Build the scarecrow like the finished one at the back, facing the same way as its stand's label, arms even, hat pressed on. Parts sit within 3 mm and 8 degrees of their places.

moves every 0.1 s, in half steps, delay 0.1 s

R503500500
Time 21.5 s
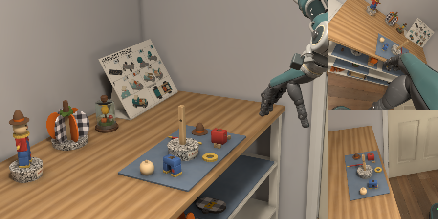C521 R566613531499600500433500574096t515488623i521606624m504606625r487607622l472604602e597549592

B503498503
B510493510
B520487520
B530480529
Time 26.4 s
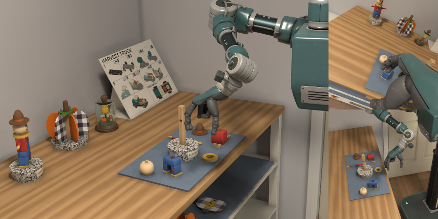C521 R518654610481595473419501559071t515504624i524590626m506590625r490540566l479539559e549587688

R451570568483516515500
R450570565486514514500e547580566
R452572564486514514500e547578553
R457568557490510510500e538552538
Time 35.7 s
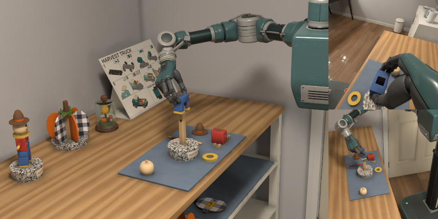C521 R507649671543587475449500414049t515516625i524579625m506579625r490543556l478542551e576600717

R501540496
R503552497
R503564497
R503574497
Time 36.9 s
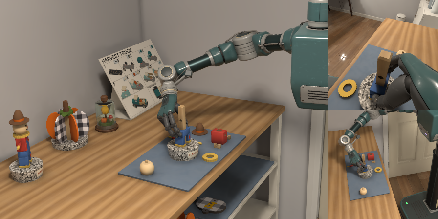C521 R507678671543587475449500414053t515513625i524581626m506581625r490543556l478542551e573614713

Rt500497500i500504500m500504500
Ri500502500m500502500
Rr500499502l500500502
R497492500t500494500i500504500m500504500r500498506l500499503
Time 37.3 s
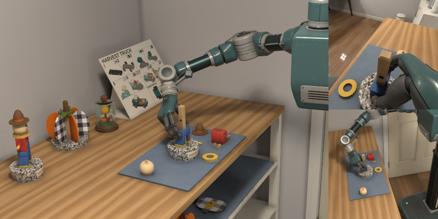C521 R507679671543587475449500414059t515510625i524584626m506584625r490543556l478542552e573614713

R488480506t500494500i500506500m500506500r500499504l501497504
R479466514r500499503l501498505
R472452526502500501500r501498503l500500503
R475448541505500504500t500505500i500494500m500495500r500499505l500500504e482468493
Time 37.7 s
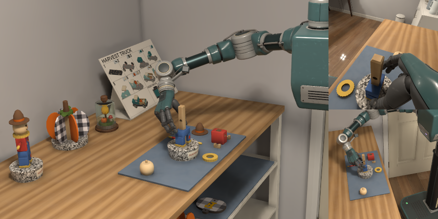C521 R503672675542587475449500414070t515505625i524590626m506590625r490540562l478539557e570612712

R485452554507500511500t500509500i500490500m500495500
R505466561510500516500i500496500m500495500
R528482561511500519500t500503500i500496500m500495500
R550500556512500520500t500498500i500499500m500499500
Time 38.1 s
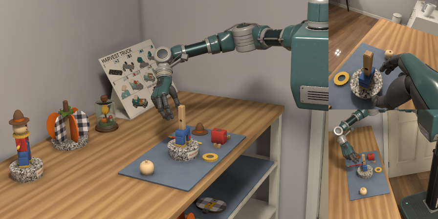C521 R503665688533592481449501414056t515513625i524583626m506583626r490540566l478539560e576606717

R572518548512500523500t500504499i499495499m500497499l501500499
R588530534514500524500t500501500i500499500m500498500l501500500e617494553
R596536521516502525500t500504500i500498500m500497500e620494545
R598538509516500525500t500499500i500501500e622498533
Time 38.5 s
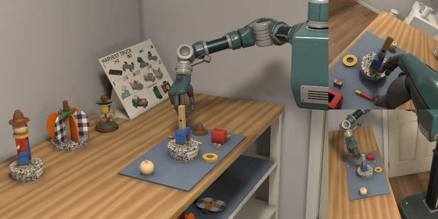C521 R519671697516598491448501415051t515514625i524579625m506580625r490540566l479539559e599604728

R598542499514500524500e618502523
R589540492511500522500t500499500e605500513
R576536489507500513500
R556530488503500505500
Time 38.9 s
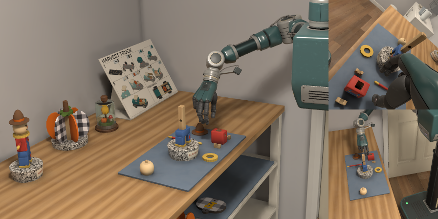C521 R537680697501600500448500415051t515514625i524580625m506580625r490540566l479539559e621604731

R536528490
R518518494500500500500
hold
hold
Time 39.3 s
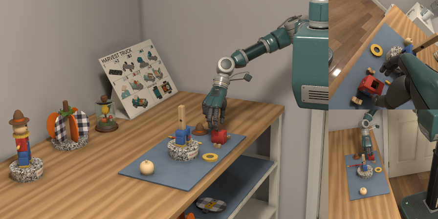C521 R542684696500600500448500415051t515514625i524580625m506580625r490540566l479539559e625605731

hold
R503510497
R504522498
R504530498500502500500
R503532497t500503500i500498500m500497500
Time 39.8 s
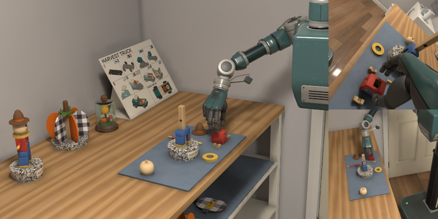C521 R542688696500600500447500415051t515514625i524580625m506580625r490540566l479539559e625606731

R501528496t500509500i500492500m500492500
R501520496t500512500i500488500m500488500
R501510498t500507500i500492500m500493500
Rt500506499i500498500m500497499
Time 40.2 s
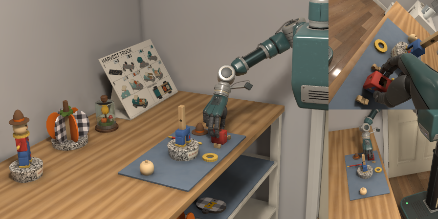C521 R542693696500600500447500415032t515523625i524570625m506570626r490540566l479539559e623608731

Rt501512497i499496499m500495498r500501498l500500498
Rt502519495i499492498m500491497r500500497
R501496496t502519495i499491498m500490497l501500497
R499480494500502500500t501519494i499489497m500488496r500500497
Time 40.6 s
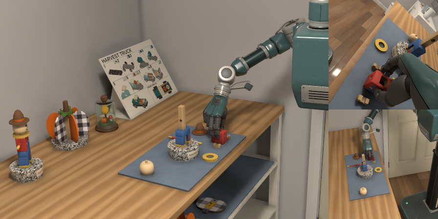C521 R542693696500600500447500415029t516526624i524570625m506570625r490540563l479539557e624608731

R497462495500506500500r500500497l501501498
R495448493500516500500l500500498
R490442490500526500500t501520495i499490498r500500497l500500498
R487440487500534500500e522474502
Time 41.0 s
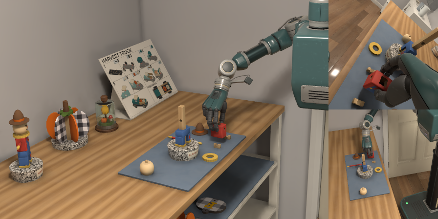C521 R541683695500600500438500422029t515525624i524569625m507569625r490540560l479540555e627605731

R486442486500536500500r500501497l500501498e517476501
R484446485500538500500e517478501
R483448483500538500500
R481448482500540500500r500501499l500501498
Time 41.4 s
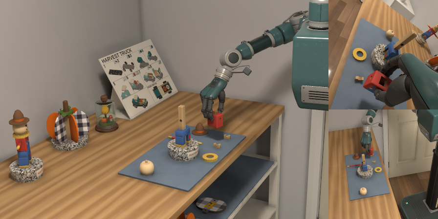C521 R537671693500600500419500441029t515525624i524569625m507569625r490541558l478541553e630600732

R479450481500540500500
R478450480500540500500
R476450478500538500500r500501499
R476452478500538500500
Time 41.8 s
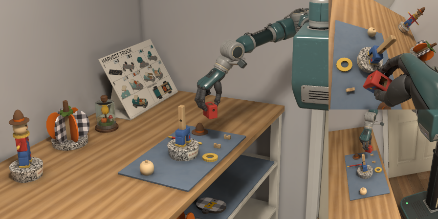C521 R533661689500600500406500467029t515525624i524569625m507569625r490542557l478541551e628598732

R475454477500540500500
R473456476500540500500
R470456473500540500500
R469458475500540500500
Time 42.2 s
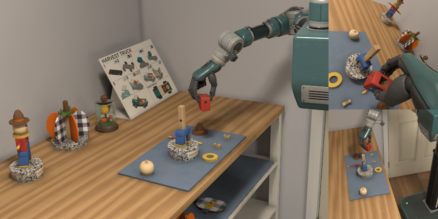C521 R527651685499600500400499496029t515525624i524569625m507569625r490542556l478541551e620596732

R468460472500540500500
R467462471500538500500
R467464471500538500500e427474485
R464468471500538500500e423474482
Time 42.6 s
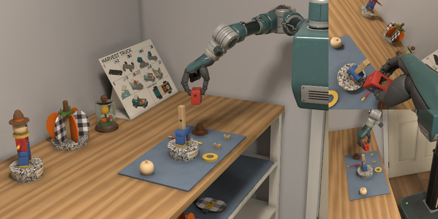C521 R519643679499600500403499524029t515525624i524569625m507569625r490542556l478541551e605593730

R461470469501538498500
R458478466500534500500
R458488463502528501500
R465498470502516501500
